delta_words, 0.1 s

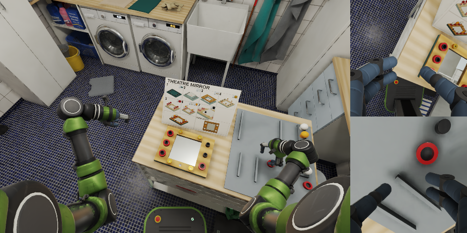R 486 883 312, 0 100 -1, 48 -1 -88, 48, tips 0 -33 145, 12 32 147, -12 32 147. L -249 680 407, 19 94 28, 98 -21 5, 32, tips 0 25 146, 12 -24 147, -12 -24 146. Base. Head 0 57. Camera 967, 0 84 54, 100 0 0

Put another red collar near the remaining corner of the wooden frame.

R right 44 down 18 near 15 cw 1t500500500i500501500m500500500 L right 0 close 1t500500500i500500500m500500500 B500500500
